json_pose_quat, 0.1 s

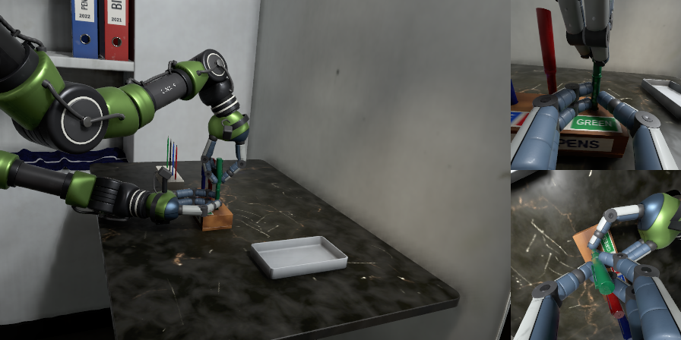R 576 150 873, -11 -2 -99, -97 21 10, 0, tips 0 -8 143, 12 12 147, -12 -2 142. L 564 143 814, 100 9 0, 9 -100 -1, 3, tips 0 9 144, 12 -11 147, -12 -11 146. Base. Camera 347 -709 1161, 33 90 -29, 94 -31 9
{"right": {"position": [0.576, 0.150, 0.873], "rotation": [0.050, 0.629, -0.776, -0.025], "gripper": 0.000, "thumb": [0.000, -0.008, 0.143], "index": [0.012, 0.012, 0.147], "middle": [-0.012, -0.002, 0.142]}, "left": {"position": [0.564, 0.143, 0.814], "rotation": [0.035, -0.707, -0.026, -0.706], "gripper": 0.003, "thumb": [0.000, 0.009, 0.144], "index": [0.012, -0.011, 0.147], "middle": [-0.012, -0.011, 0.146]}, "base": [0.000, 0.000, 0.000]}

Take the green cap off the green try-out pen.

{"right": {"rotation": [0.051, 0.629, -0.776, -0.024], "thumb": [0.000, 0.012, 0.133], "index": [0.012, -0.013, 0.135], "middle": [-0.012, -0.010, 0.137]}, "left": {"position": [0.564, 0.144, 0.807], "rotation": [0.029, -0.708, -0.031, -0.705], "gripper": 0.000, "thumb": [0.000, -0.013, 0.131], "index": [0.012, 0.010, 0.137], "middle": [-0.012, 0.008, 0.137]}}
